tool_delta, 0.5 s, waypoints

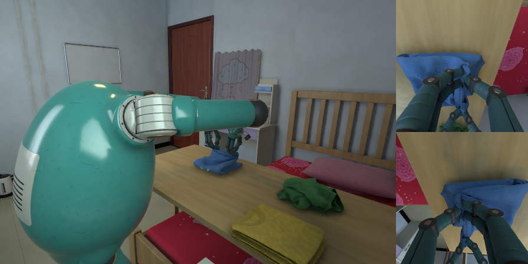R 183 366 1065, -4 97 24, -75 13 -65, 0, tips 0 -9 146, 12 7 146, -12 6 147. L 94 368 1156, 22 97 -7, 74 -12 66, 0, tips 0 10 146, 12 -4 147, -12 -4 147. Base. Camera 1273, 0 24 97, 100 -1 0

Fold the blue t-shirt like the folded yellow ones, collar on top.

R503495515499500500500t500518491i500489495m500484493 L504505515500500500500t500491497i500506498m500508497 B500500500
